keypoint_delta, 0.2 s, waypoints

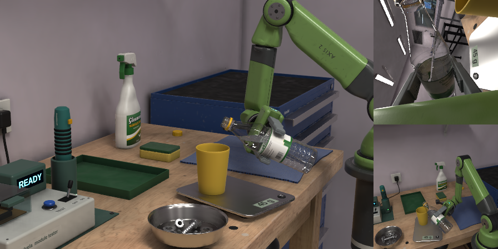R 188 349 1279, 6 3 -100, -40 92 1, 60. Camera 1359, 0 23 97, 100 -2 0

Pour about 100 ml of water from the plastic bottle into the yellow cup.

R499500500497508500506491500
